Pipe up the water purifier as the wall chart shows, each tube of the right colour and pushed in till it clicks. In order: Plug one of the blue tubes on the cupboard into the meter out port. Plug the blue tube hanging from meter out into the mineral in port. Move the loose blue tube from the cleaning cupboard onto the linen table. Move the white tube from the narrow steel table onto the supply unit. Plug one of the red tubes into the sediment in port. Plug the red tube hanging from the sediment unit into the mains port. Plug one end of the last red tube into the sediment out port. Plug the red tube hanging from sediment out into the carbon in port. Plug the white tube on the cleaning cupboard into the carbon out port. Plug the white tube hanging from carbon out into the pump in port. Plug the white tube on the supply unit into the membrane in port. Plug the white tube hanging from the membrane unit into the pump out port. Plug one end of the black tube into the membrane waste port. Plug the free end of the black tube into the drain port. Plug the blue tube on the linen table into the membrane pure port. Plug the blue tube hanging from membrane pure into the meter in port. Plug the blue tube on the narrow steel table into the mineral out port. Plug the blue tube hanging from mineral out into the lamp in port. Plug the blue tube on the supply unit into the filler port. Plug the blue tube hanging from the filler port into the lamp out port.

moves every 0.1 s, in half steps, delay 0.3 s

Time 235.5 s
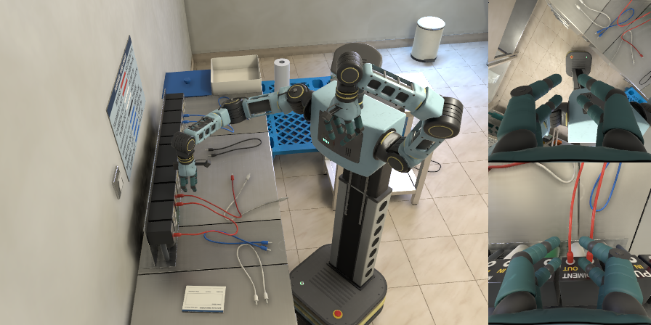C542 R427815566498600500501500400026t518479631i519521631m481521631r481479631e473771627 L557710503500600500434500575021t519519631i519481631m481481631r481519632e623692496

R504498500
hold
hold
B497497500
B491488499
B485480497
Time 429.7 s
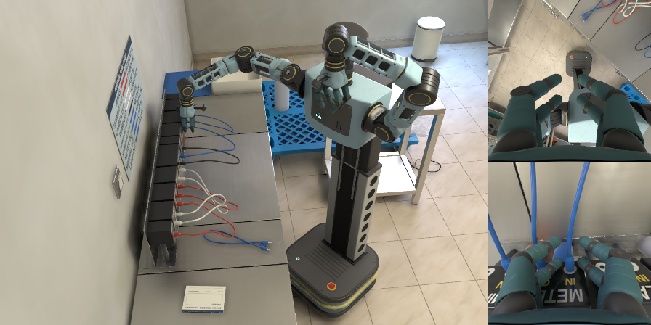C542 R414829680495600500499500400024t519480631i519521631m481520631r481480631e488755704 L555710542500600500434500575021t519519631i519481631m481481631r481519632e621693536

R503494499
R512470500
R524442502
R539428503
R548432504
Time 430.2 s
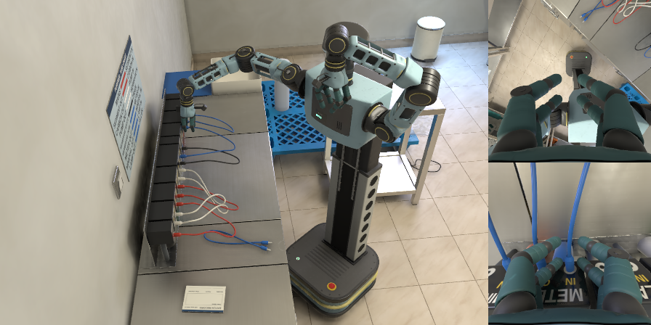C542 R414828680495600500499500400022t519481631i519519631m481519631r481481631e488755704 L555710542500600500434500575021t519519631i519481631m481481631r481519632e621693536

R537456502
R521478500
hold
hold
hold
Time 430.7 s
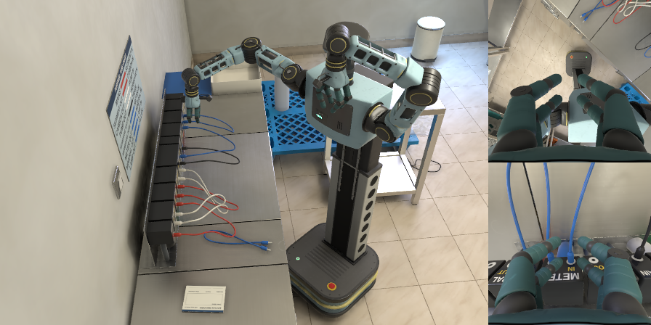C542 R422816681494600500499500400022t519481631i519519631m481519631r481481631e494748710 L556710542500600500434500575021t519519631i519481631m481481631r481519632e621693536

hold
hold
R506496501
hold
hold
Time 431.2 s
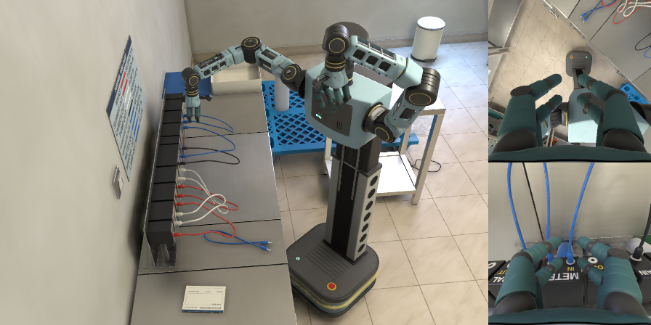C542 R422816680495600500499500400022t519481631i519519631m481519631r481481631e494747710 L555710542500600500434500575021t519519631i519481631m481481631r481519632e621693536

hold
R504498500
hold
hold
B502502500
B506508500
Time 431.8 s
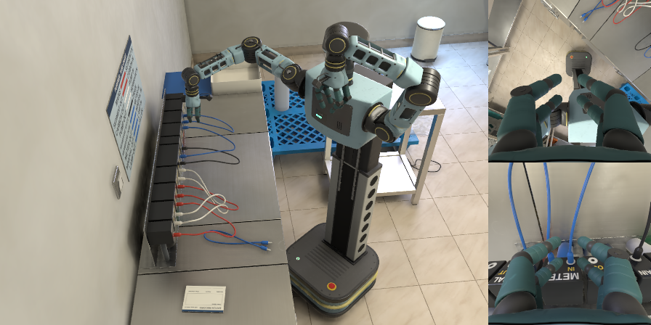C542 R422816681495600500499500400022t519481631i519519631m481519631r481481631e494747710 L555710542500600500434500575021t519519631i519481631m481481631r481519632e621693536

B512516500
B519524500
B525532500
B530539500
B534544500
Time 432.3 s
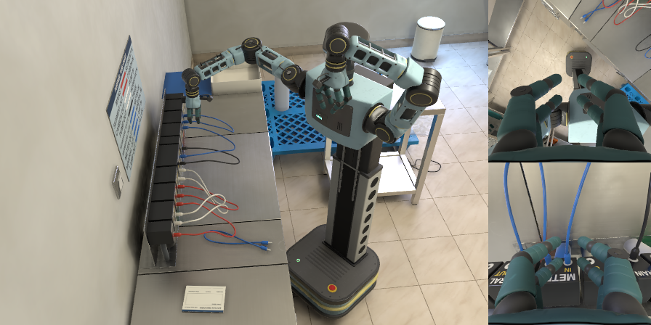C542 R422816677495600499499499400022t519481631i519519631m481519631r481481631e495747706 L555709540500600500434501575021t519519631i519481631m481481631r481519632e622693531

B537548500
B539551501
B540552501
B540551500
B539550500
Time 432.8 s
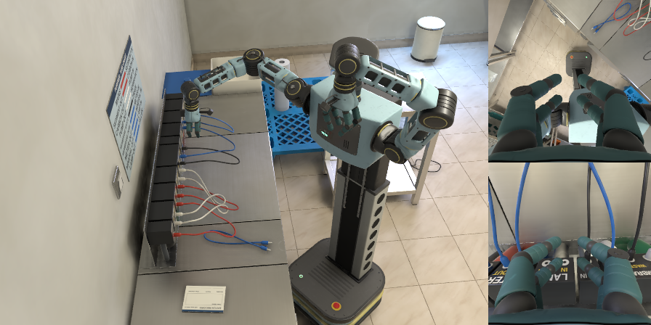C542 R424815648495600500499500400022t519481631i519519631m481519631r481481631e496747678 L557710510500600500434500575021t519519631i519481631m481481631r481519632e623693503

B537547500
B533542500
B529537500
B524531500
B518523500
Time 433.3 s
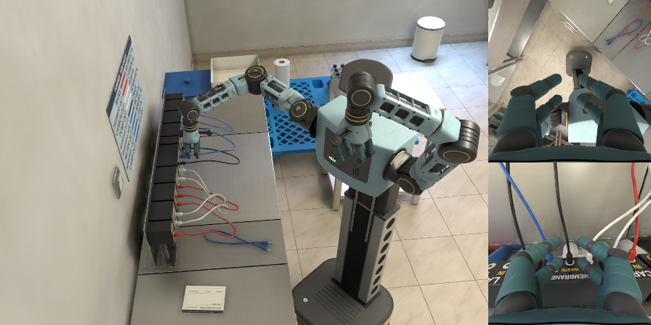C542 R426815612495600500499500400022t519481631i519519631m481519631r481481631e498747643 L559710474500600500434500575021t519519631i519481631m481481631r481519632e625693469

B511514500
B505506500
hold
hold
hold
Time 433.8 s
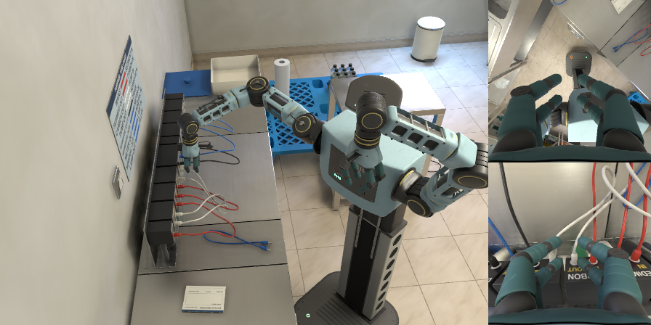C542 R427815593495600500499500400022t519481631i519519631m481519631r481481631e500747624 L561710454500600501434500575021t519519631i519481631m481481631r481519632e627693450

hold
hold
hold
hold
hold
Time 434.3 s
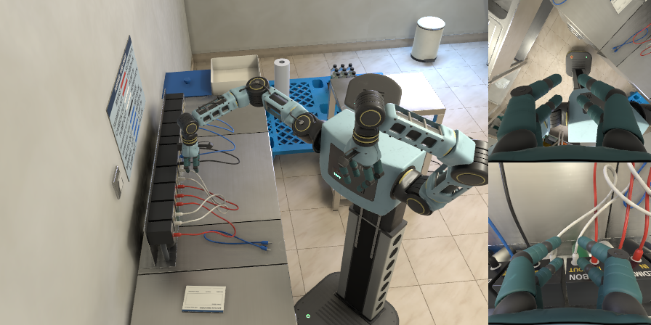C542 R427816594495600500499500400022t519481631i519519631m481519631r481481631e499747623 L560710456500600500434500575021t519519631i519481631m481481631r481519632e626693449

hold
hold
hold
R519498483500482500500
R537500466500464500500
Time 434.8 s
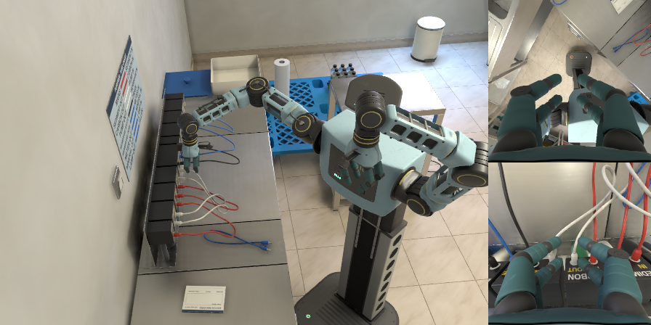C542 R427815594495600500499500400022t519481631i519519631m481519631r481481631e499747623 L560710456500600500434500575021t519519631i519481631m481481631r481519632e626693449

R556502449500442500500
R567504437501428498500
R574504429501420498500
R577504424499418497500
R577504424499416497500
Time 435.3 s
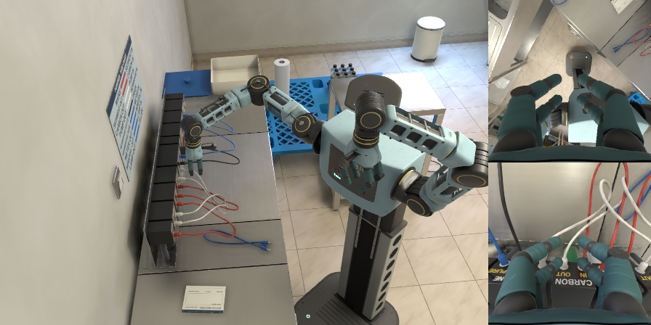C542 R432816588495600499518500402022t519481631i519519631m481519631r481481631e501745624 L560710455500600500434500575021t519519631i519481631m481481631r481519632e626693449

R577506424499416497500
R577506424501416498500
R577506424501416498500
R577504424501416498500
R577504424501416498500
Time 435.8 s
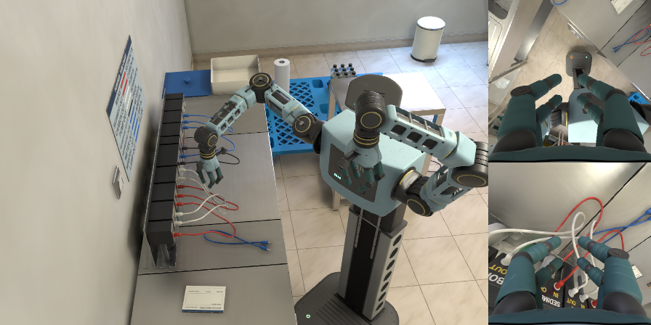C542 R448817572497600498573501431022t519481631i519519631m481519631r481481631e502744625 L560710455500600500434500575021t519519631i519481631m481481631r481519632e626693449

R577506424501418498500
R577508426501418498500
R574512429500418500500
R570522431500418500500
R563542439500418500500
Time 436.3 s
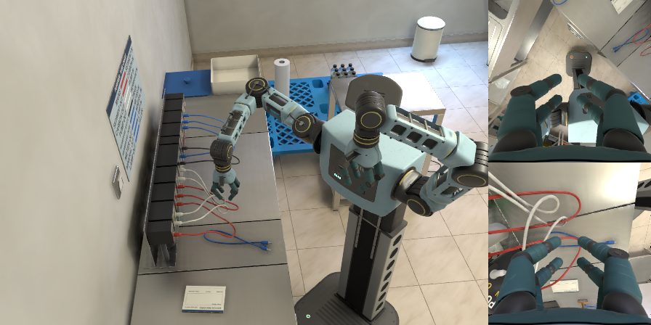C542 R464819554499600498600501490022t519481631i519519631m481519631r481481631e498748622 L560710456500600500434500575021t519519631i519481631m481481631r481519632e626693449

R558560445500418500500
R550574450500418500500
R549578452500416500500
R548580454501416503500e478560449
R548580455501422503500
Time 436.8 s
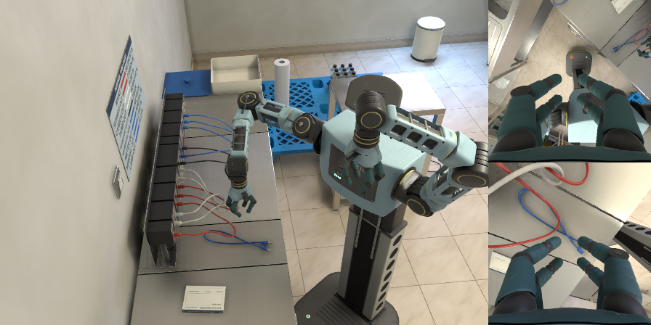C542 R478826539500600499585500553022t519481631i519519631m481519631r481481631e490759614 L560710455500600500434500575021t519519631i519481631m481481631r481519632e626693449

R544574458499442502500
R538562464499464502500
R527540476
hold
hold
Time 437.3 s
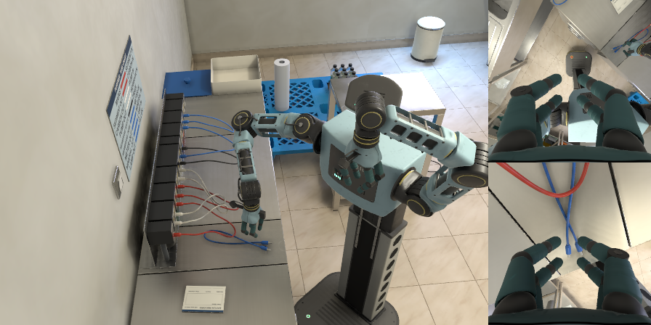C542 R488845528500600501540499592022t519481631i519519631m481519631r481481631e485773602 L560710455500600500434500575021t519519631i519481631m481481631r481519632e626693449

hold
hold
hold
hold
R500500500
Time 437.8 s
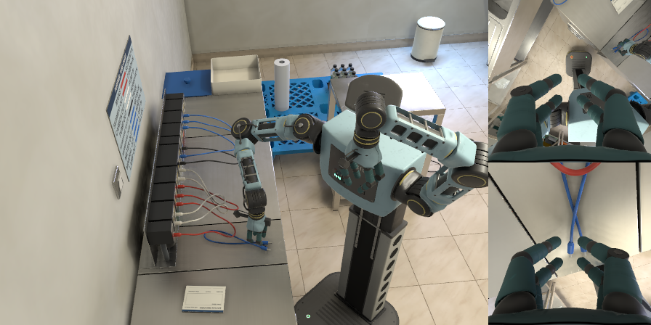C542 R491850525499600500533500594022t519481631i519519631m481519631r481481631e485777599 L560710455500600500434500575021t519519631i519481631m481481631r481519632e626693449

R499502502
hold
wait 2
R503516499505502512500
R505534498508506523500t500504499i500492498m500492498r500507498
R505546498509506525500t500502500i500498500m500498500r500501500
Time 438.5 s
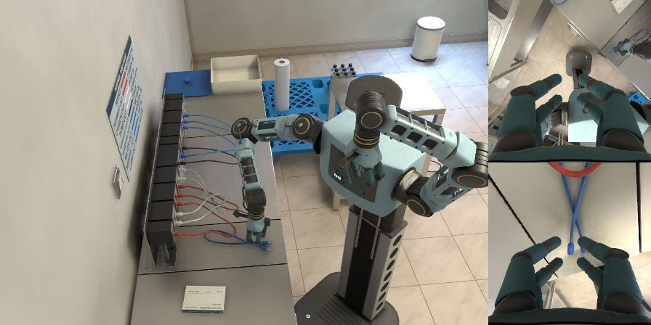C542 R491850525499600500533500594022t519481631i519519631m481519631r481481631e485777599 L560710455500600500434500575021t519519631i519481631m481481631r481519632e626693449

R505548498506506522500t500506498i500490497m500490497r500510497
R504548500504504514500t500499501i500501501m500501501r500499501
R504546500t500499501i500503501m500503501r500498501
R504532502
Rm500503501r500497501
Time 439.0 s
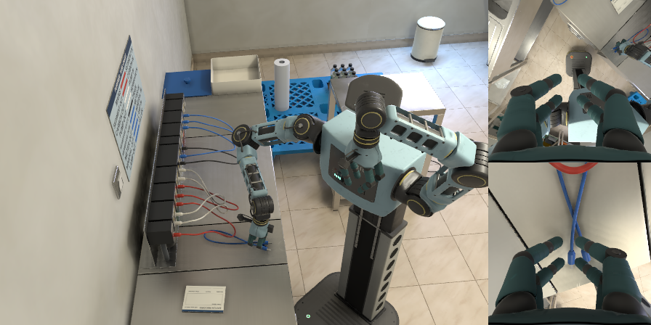C542 R491857525487599505536500593015t519483630i519515630m481515630r481485630e485783594 L560710455500600500434500575021t519519631i519481631m481481631r481519632e626693449

Rm500502501
R502506501r500497501
Rm500503501
Rt500502500i500498500m500493500r500507500
Rm500490498r500510498
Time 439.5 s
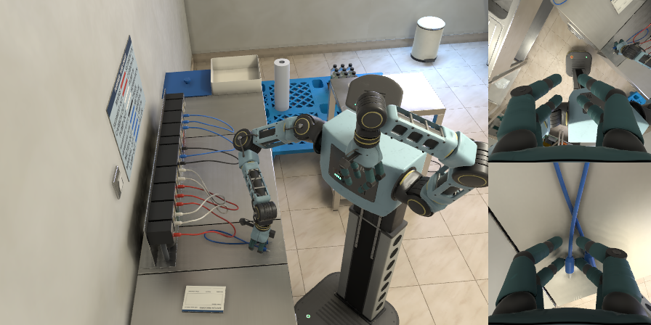C542 R491863525484599506537500593018t519482631i519517631m481516630r481485630e486786593 L561710455500600500434500575021t519519631i519481631m481481631r481519632e626693449

hold
Rm500492498r500507498
Rm500493498r500506498
Rm500494498
hold
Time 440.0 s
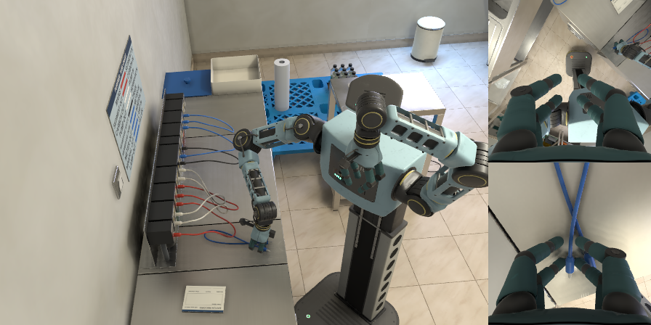C542 R491863525485599506537500593015t519484631i519515631m481514630r481487630e486786593 L560710455500600500434500575021t519519631i519481631m481481631r481519632e626693449

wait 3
Rt500505500i500496500m500502501r500498501
hold
Rt500505500i500495500
Rt500505500i500495500
Rt500505500i500495500
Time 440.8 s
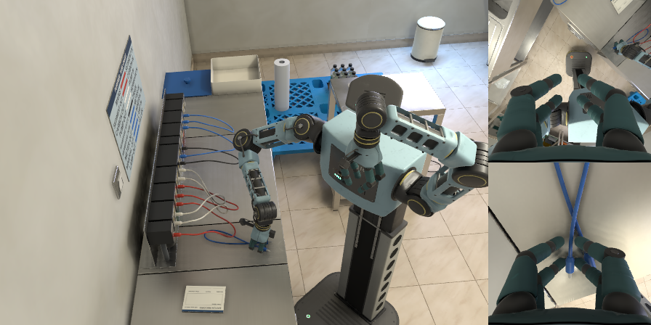C542 R491863525485599506537500593011t519487631i519514631m481514630r481487630e486786593 L560710455500600500434500575021t519519631i519481631m481481631r481519632e626693449

Rt500505500i500495500
Rt500506500i500494500
Rt500507499i500493499
Rt500504498i500495498m500500501r500500501
Rt500509495i500487494m500492497r500508497
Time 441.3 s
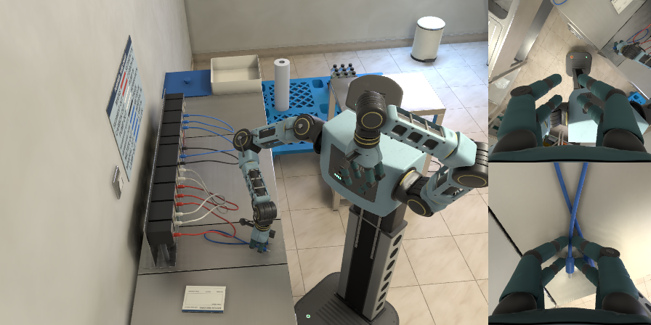C542 R491863525485599506537500593002t519492632i519510632m481514630r481487630e486786593 L560710455500600500434500575021t519519631i519481631m481481631r481519632e626693449

Rt500514493i500480490m500485494r500515494
Rt500517492i500476488m500480492r500520492
Rm500481492r500519492
hold
hold
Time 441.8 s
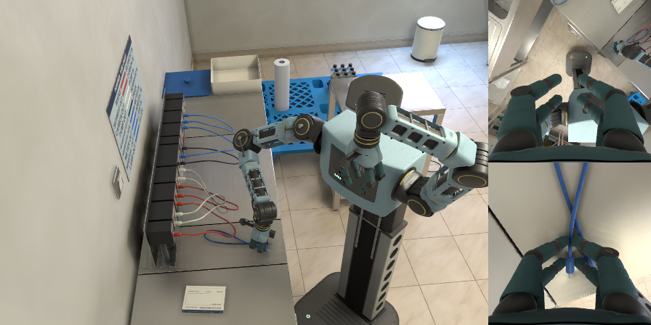C542 R491863525485599506537500593002t519492632i519510632m481513630r481487630e486786593 L560710455500600500434500575021t519519631i519481631m481481631r481519632e626693449

R505470496499504493500
R511434483494512485500
R518394460490528481500
R524376440488544477500
R513362434483556472500
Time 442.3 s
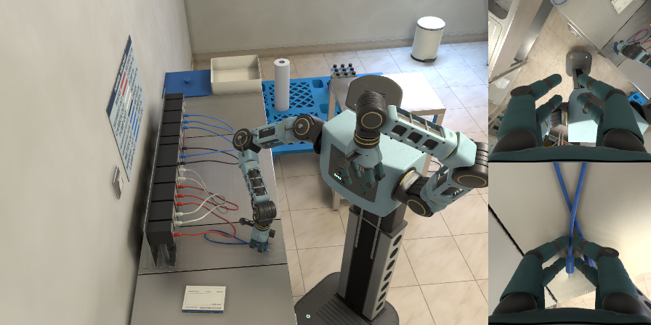C542 R492860524487599506539500592001t519492632i519510632m481513630r481488630e486785593 L560710455500600500434500575021t519519631i519481631m481481631r481519632e626693449

R497354439478560470500
R478350449472560468500
R468348459467558468500
R463348464464556471500
R463346464462556474500
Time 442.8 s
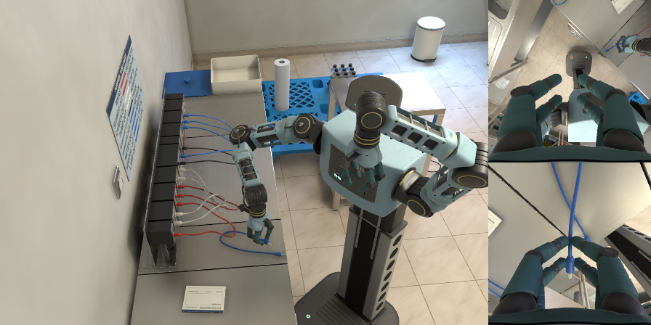C542 R494832511506600493570501572001t519492632i519510632m481513630r481488630e482780591 L560710455500600500434500575021t519519631i519481631m481481631r481519632e626693449

R471346461460558478500
R481344460460558482500
R495346456461558488500i500477488e493464501
R507346454461560492500
R514346453461560497500
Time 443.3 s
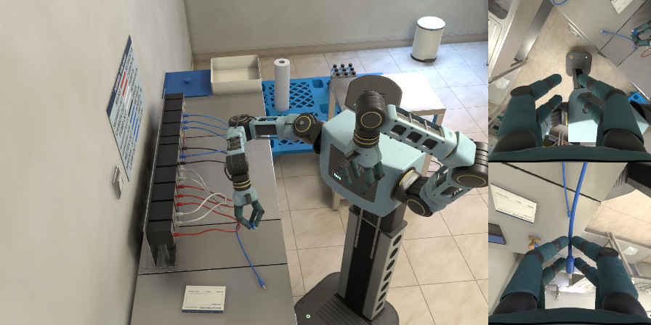C542 R486798502514591460594500534001t519492632i519509632m481513630r481488630e481770596 L560710456500600500434500575021t519519631i519481631m481481631r481519632e626693449

R517344452462560499500
R517346452461560504500
R517346452462560506500
R516344454462560511500
R513348464463558514500
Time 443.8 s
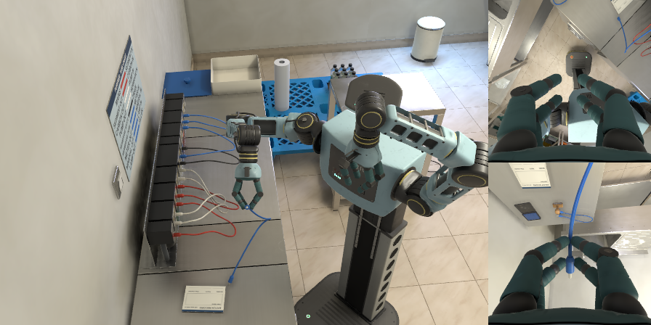C542 R486763491491575434599501488001t519492632i519509632m481513630r481488630e478764592 L560710456500600500434500575021t519519631i519481631m481481631r481519632e626693449

R491366509466548516500
R466392561472534514500
R444426609480524512500
R434452635486520508500
R435474647494528503500
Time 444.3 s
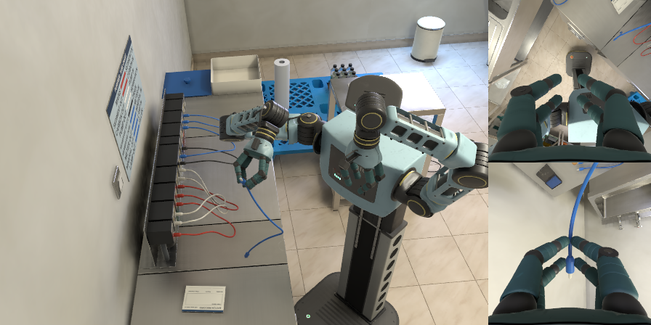C542 R485731485456554428585501448001t519493632i519509632m481513630r481488630e474750571 L560710455500600500434500575021t519519631i519481631m481481631r481519632e626693449

R438488649500538500500
R445496645505546498500
R447498645506550497500
R449498646507552495500
R450500648506552494500
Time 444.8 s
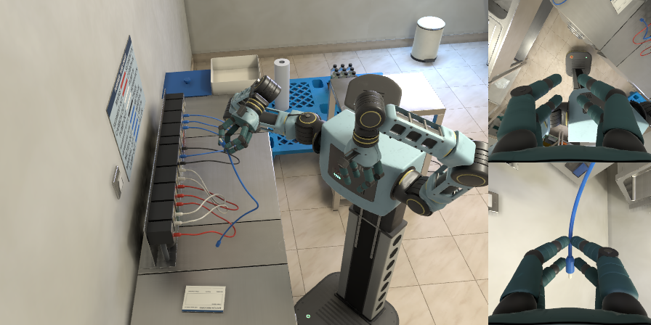C542 R471722516439547436572499431001t519493632i519509632m481513630r481488630e479750595 L560710456500600500434500575021t519519631i519481631m481481631r481519632e626693449

R449500650506552494500t500516492e599480605
R446500651506552494500e601484590
R446500651504552493500
R447500645504552493500
R455500626503546495500
